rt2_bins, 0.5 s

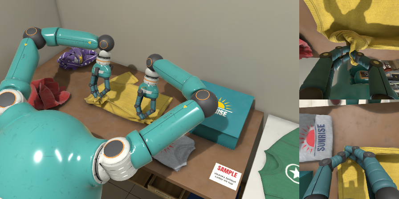R 416 -131 62, -46 0 -89, -1 100 0, 0, tips 0 -5 144, 12 -3 144, -12 6 147. L 412 97 88, -41 0 -91, -1 -100 0, 0, tips 0 12 145, 12 -5 146, -12 -4 147. Base. Camera -275 -545 897, 64 35 -68, 48 -88 0

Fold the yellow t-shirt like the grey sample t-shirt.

0 142 127 122 128 162 128 255 128 128 128 128 128 128 128 128 128 153 129 116 128 165 128 254 128 128 128 128 128 128 128 128 128 128 128 128
